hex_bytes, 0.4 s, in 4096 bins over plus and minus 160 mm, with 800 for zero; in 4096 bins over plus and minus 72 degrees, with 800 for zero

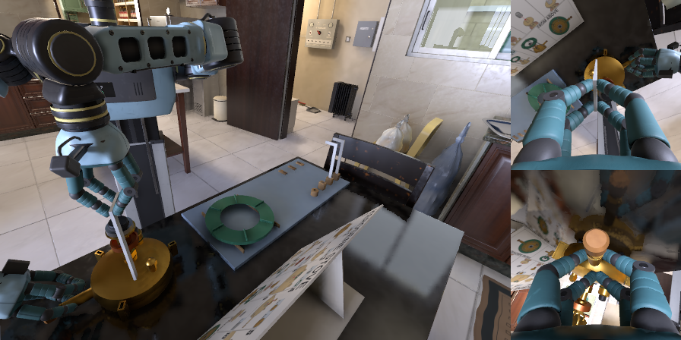R -350 484 282, 69 63 36, -66 34 67, 15, tips 19 -16 130, 19 14 130, -19 5 130, -19 -5 130. L -220 251 304, 2 100 2, -98 2 -21, 0, tips 18 6 131, 19 -9 131, -19 -8 131, -19 7 130. Base. Camera 1302, 3 51 86, 100 -5 0

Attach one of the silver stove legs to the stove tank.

8048027FC800800800FFF8008008008008008008008008008008008008888D49707FF804809FFF800800800800800800800800800800800800800800800
